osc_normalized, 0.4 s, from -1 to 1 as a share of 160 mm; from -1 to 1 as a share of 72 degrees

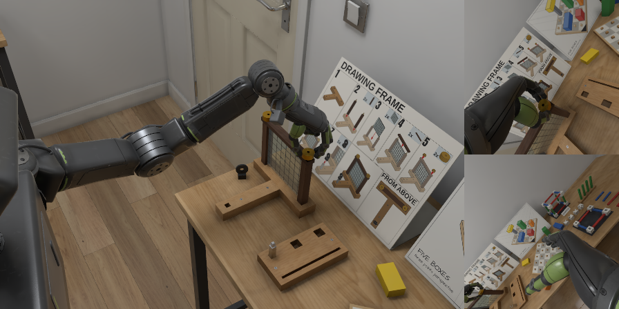R 470 -267 349, 46 81 -37, 78 -57 -27, 96, tips 15 -12 123, 21 106 124, 4 106 125, -13 107 122, -28 104 102. L 669 296 200, 0 0 -100, -95 32 0, 26, tips 16 -26 124, 24 -67 125, 6 -68 125, -9 -40 59, -21 -40 54. Base. Camera 199 -534 1052, 24 70 -68, 94 -33 -1

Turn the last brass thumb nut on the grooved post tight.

[-0.003, -0.002, 0.000, 0.000, 0.000, 0.000, -1.00, 0.000, 0.000, 0.000, 0.000, 0.000, 0.000, 0.000, 0.000, 0.000, 0.000, 0.000, 0.000, 0.000, 0.000, 0.000, -0.003, -0.002, 0.005, 0.003, 0.005, 0.629, 0.32, -0.005, 0.020, 0.000, 0.001, -0.009, 0.000, 0.000, -0.009, 0.001, 0.000, 0.000, 0.012, -0.004, 0.000, 0.016, 0.000, 0.000, 0.000]
